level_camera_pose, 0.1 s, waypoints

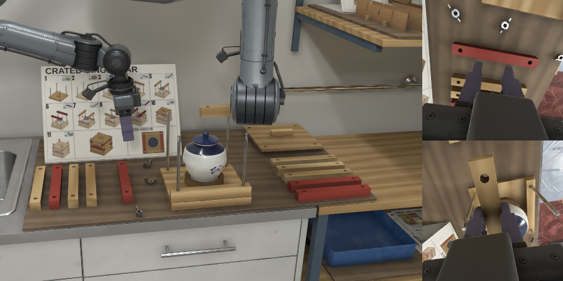R 128 433 1327, 1 100 0, 23 0 -97, 25. L -208 520 1294, 10 99 3, 23 0 -97, 31. Base. Camera 680, 2 38 92, 100 -4 0
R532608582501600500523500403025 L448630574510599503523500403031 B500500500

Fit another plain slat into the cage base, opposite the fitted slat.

R517608579499600500523501403000 L448630573509600502523500403031
